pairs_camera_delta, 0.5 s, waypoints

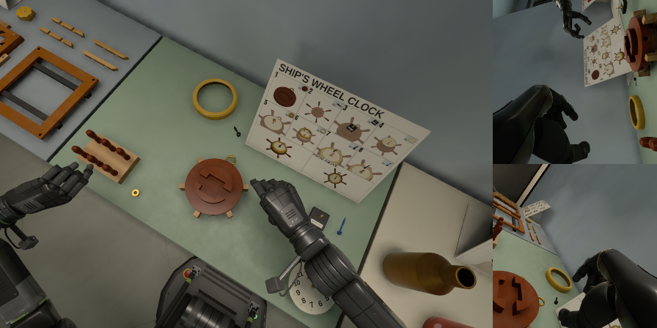R 30 71 595, -35 -21 91, -40 -85 -35, 29, tips 15 16 124, 15 77 126, 6 44 74, -10 40 66, -22 39 60. L -394 9 593, 31 -72 62, -92 -7 37, 22, tips 15 -21 124, 15 -72 125, 6 -44 75, -10 -40 66, -22 -39 60. Base. Camera 788, 6 -32 -95

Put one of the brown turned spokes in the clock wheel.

R: position x=+0 y=+0 z=+0 grip=+1 thumb thumb_x=+0 thumb_y=-1 thumb_z=+0 index index_x=+0 index_y=+0 index_z=+0 middle middle_x=+0 middle_y=-1 middle_z=+0 ring ring_x=+0 ring_y=-1 ring_z=+0 little little_x=+0 little_y=+0 little_z=+0 | L: position x=-27 y=+25 z=+21 rotation rx=+22.0 ry=-11.5 rz=+15.4 grip=-1 thumb thumb_x=+0 thumb_y=+0 thumb_z=+0 index index_x=+0 index_y=+1 index_z=+0 middle middle_x=+0 middle_y=+0 middle_z=+0 ring ring_x=+0 ring_y=+0 ring_z=+0 little little_x=+0 little_y=+0 little_z=+0 | base forward=+0 left=+0 turn_left=+0.0
